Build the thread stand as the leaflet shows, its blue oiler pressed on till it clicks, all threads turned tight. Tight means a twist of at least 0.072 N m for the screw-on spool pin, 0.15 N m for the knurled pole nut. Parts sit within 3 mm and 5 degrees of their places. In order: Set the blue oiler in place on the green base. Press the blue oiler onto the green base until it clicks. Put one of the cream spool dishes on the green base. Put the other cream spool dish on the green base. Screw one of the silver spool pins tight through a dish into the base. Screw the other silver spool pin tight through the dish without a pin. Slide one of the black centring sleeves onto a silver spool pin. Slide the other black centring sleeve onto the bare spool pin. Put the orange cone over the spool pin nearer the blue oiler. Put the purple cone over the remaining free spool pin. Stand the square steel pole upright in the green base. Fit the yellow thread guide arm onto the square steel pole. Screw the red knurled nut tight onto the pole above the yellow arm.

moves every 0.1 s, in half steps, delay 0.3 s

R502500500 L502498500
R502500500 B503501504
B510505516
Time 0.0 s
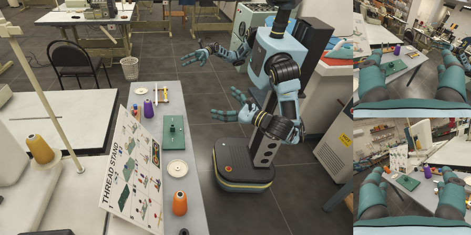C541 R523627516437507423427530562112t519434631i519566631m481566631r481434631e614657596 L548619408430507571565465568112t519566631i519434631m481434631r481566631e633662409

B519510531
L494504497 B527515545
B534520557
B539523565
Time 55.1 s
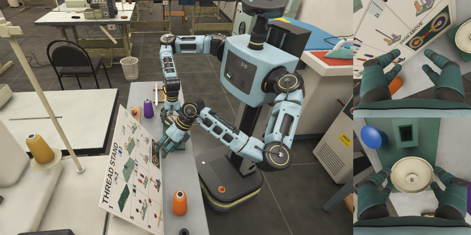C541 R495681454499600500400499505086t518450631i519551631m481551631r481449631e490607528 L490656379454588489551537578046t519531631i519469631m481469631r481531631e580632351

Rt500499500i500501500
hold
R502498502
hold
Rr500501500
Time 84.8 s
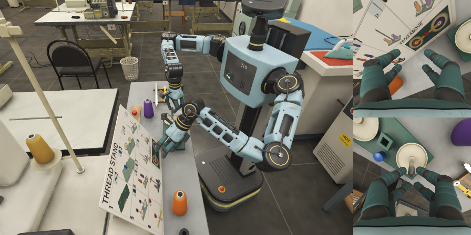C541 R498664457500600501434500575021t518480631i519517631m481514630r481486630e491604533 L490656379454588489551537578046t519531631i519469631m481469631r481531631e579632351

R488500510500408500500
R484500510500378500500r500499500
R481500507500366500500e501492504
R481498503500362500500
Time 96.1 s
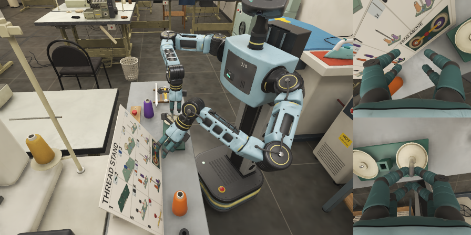C541 R500665454500600500508500600006t519488630i519510631m481505630r481495630e490602529 L490656379454588489551537578046t519531631i519469631m481469631r481531631e580631351

R492498483500620500500e495500481
R488498482500632500500e497498481
R484498486500636500500
R481498489500638502500
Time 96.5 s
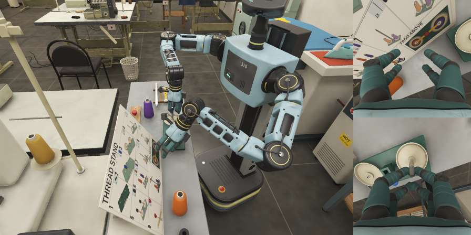C541 R499665452500600500548500587006t519488630i519510631m481505630r481495630e490603527 L490656379454588489551537578046t519531631i519469631m481469631r481531631e580631351

R479498493500638502500
R478498497500638500500e499498494
R477498503500636500500
R479498507500636500500
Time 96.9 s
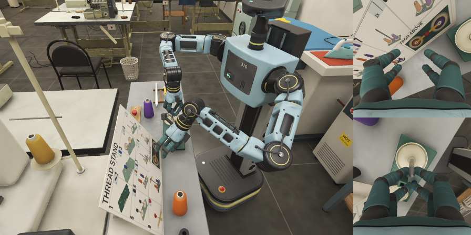C541 R496665449500600500599500513006t519488630i519510631m481505630r481495630e489603525 L490656379454588489551537578046t519531631i519469631m481469631r481531631e580631351

R480498511502636500500
R484498516502638500500
R487498518502638500500e502498512
R491498521502638500500
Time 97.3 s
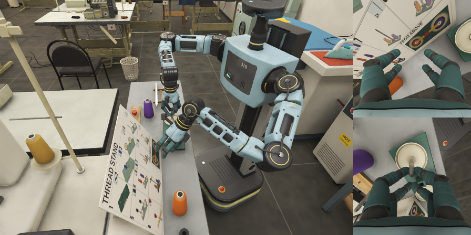C541 R493665450501600500583499444006t519488630i519510631m481505630r481495630e490603526 L490656379454588489551537578046t519531631i519469631m481469631r481531631e580631351

R495498523502636500500
R499498524500636500500
R505498525500636500500e505500519
R509498523502636500500e505500521
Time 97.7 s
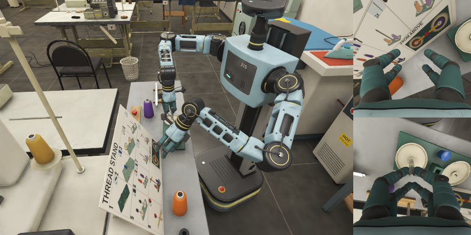C541 R491665453500600500514500401006t519488630i519510631m481505630r481495630e490603530 L490656379454588489551537578046t519531631i519469631m481469631r481531631e580631351

R513498520502636500500e504496517
R518498517502636500500
R520498513500636500500
R523498509500636498500
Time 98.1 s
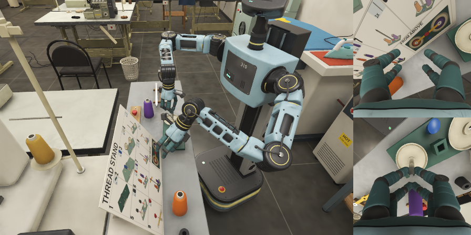C541 R491665457500600500436500423006t519488630i519510631m481505630r481495630e491604533 L490656379454588489551537578046t519531631i519469631m481469631r481531631e580631351

R523498505500638498500
R524498501500636498500t500525486i500459468e499498496
R523498497500624500500e497498493 Le495506503
R519498495500610500500e497500490
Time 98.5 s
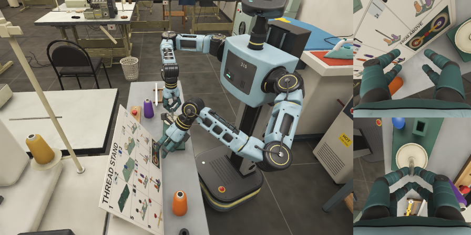C541 R495665459500600500400500505006t519488630i519510631m481505630r481495630e492605535 L490656379454588489551537578046t519531631i519469631m481469631r481531631e580631351

R515498494500592500500e497504490
R513498494500574500500e497502492
R509498495500546500500
hold
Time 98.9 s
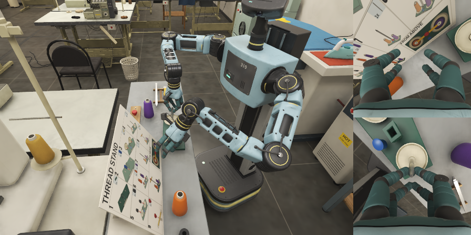C541 R498665458500600500420500560006t518488630i519510631m481505630r481495630e491605534 L490656379454588489551537578046t519531631i519469631m481469631r481531631e580632351

hold
R504498501498502500500
hold
hold
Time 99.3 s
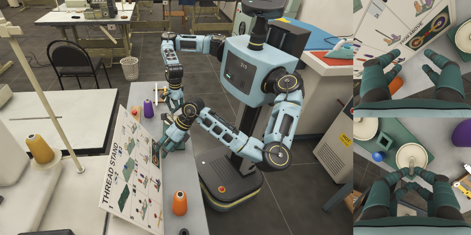C541 R499665457500600500434499575006t518488630i519510631m481505630r481495630e491605533 L490656379454588489551537578046t519531631i519469631m481469631r481531631e580632351

Rt500519490i500467478m500472480r500528480
Rt500507498i500487495m500490495r500510495
Rt500499500i500501500m500501500r500499500
Rt500497500i500503500m500503500r500497500
Rt500495500i500505500m500505500r500495500
Rt501490500i500509499m500512500r500488500
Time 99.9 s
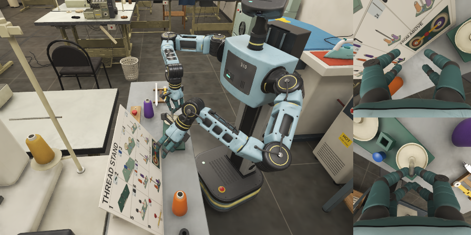C541 R499665457500600500434500575008t518487630i519511631m481505630r481495630e491605533 L490656379454588489551537578046t519531631i519469631m481469631r481531631e580632351

Rt501493501i500509499m500512501r500488501
Rt501497501i500506500m500510501r500490501
Ri500502500
Rr500497500
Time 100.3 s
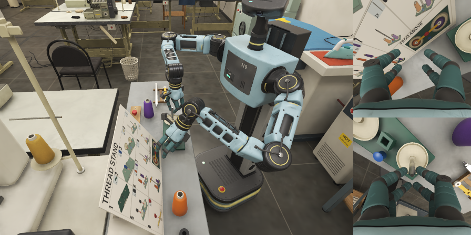C541 R499665457500600500434500575022t518480630i519518631m481513630r481487630e491605533 L490656379454588489551537578046t519531631i519469631m481469631r481531631e580632351

hold
Rm500501500
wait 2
R500478500 L502482500
R500456500 L505462497
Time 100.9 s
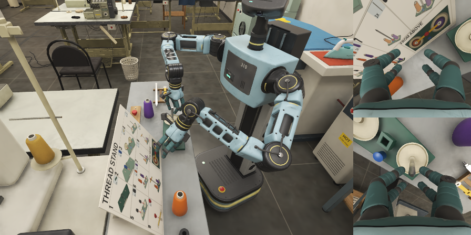C541 R499665457500600500434500575027t519479631i519522631m481521631r481479631e491605533 L490656379454588489551537578046t519531631i519469631m481469631r481531631e580632351

R492428499500492500500 L511434481
R480412497502482500500 L519418464502496500500
R451414489500470500500 L531422438508476499500e518464476
R424426481500462500500 L540438419516454498500
R404448476500458500500 L543460411524430501500
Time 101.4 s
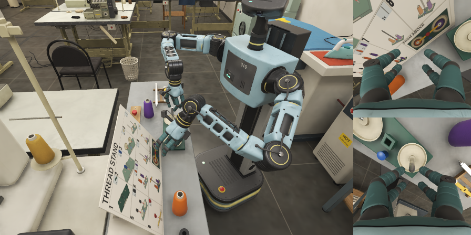C541 R498657457500600499432500573027t519479631i519522631m481521631r481479631e491601533 L491649377454588489551537578046t519531631i519469631m481469631r481531631e579629350

R394466477500456500500 L541474411530416504500
R392480476500454500500 L541486415531406509500
R392488476500454502500e492494454 L540494419531404512500
R394496477500454502500e493494449 L539502425528410516500
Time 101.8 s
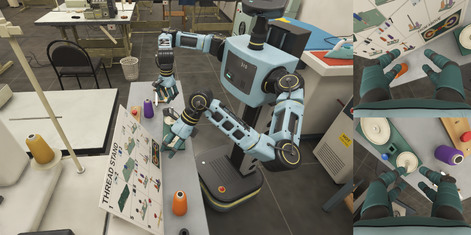C541 R484645454500600500417500556027t519479631i519522631m481521631r481479631e490598529 L497638363457589486525527593046t519531631i519469631m481469631r481531631e585625346

R392502476499456504500e494492441 L536508430522420517500
R390512476499456504500 L528516447516438514500
R390524478499456504500 L519520466508456511500
R406548482499458504500 L510516483505476507500
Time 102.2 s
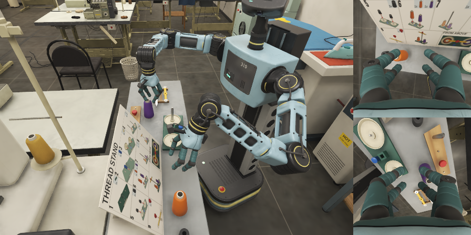C541 R465643449502600500405501532027t519479631i519522631m481521631r481479631e489597520 L504638349460589480470508595046t519531631i519469631m481469631r481531631e592626344

R429566488499464504500
R460570494499476504500
R482558497
R496536501
